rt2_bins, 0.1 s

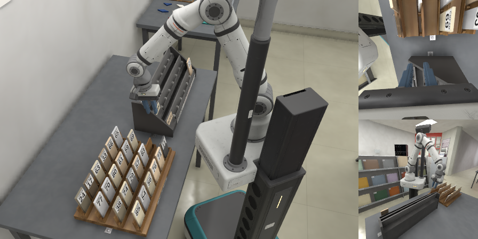R 272 356 191, -11 -17 -98, 58 79 -21, 22. Base. Camera -706 648 1113, 66 -28 -69, -38 -92 1

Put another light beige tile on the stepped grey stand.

0 113 141 127 128 128 128 203 128 128 128
